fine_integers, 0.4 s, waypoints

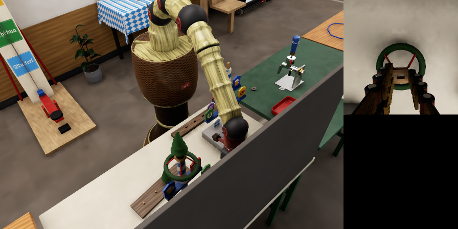R 768 -188 87, -1 0 -100, 19 -98 0, 25. Base. Camera 1168 -638 1012, -63 34 -69, 56 82 -10
76842,-18772,8701,-31232,-2989,111,2474,0,0,0

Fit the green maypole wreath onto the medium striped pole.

74849,-14841,24501,-31266,-2502,145,0,-3,0,-1
